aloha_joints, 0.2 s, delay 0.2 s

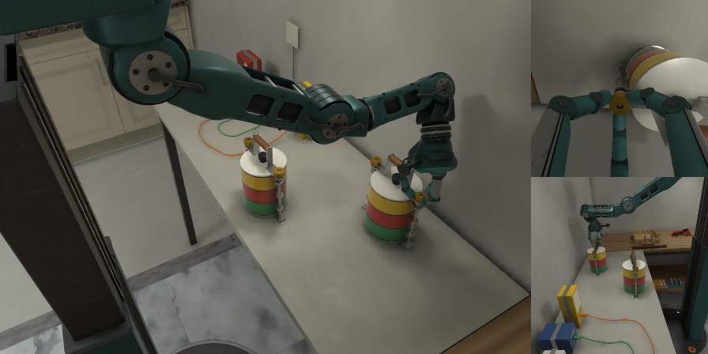R joints 1 53 40 -39 -106 -76, 608 -76 179, 0 -1 -100, 37 93 -1, 23, tips 0 -20 152, 18 10 152, -17 10 152. Torso joints 836. Base. Camera 8 -565 860, 30 69 -66, 90 -43 -4
[0.016, 0.917, 0.706, -0.680, -1.845, -1.322, 0.16, 0.000, -0.020, 0.152, 0.018, 0.010, 0.152, -0.017, 0.010, 0.152, 0.836, 0.000, 0.000, 0.000]

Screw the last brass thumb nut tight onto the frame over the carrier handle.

[0.007, 0.757, 1.037, -0.705, -1.685, -1.786, 0.20, 0.000, -0.023, 0.152, 0.020, 0.012, 0.152, -0.019, 0.011, 0.152, 0.836, 0.000, 0.000, 0.000]
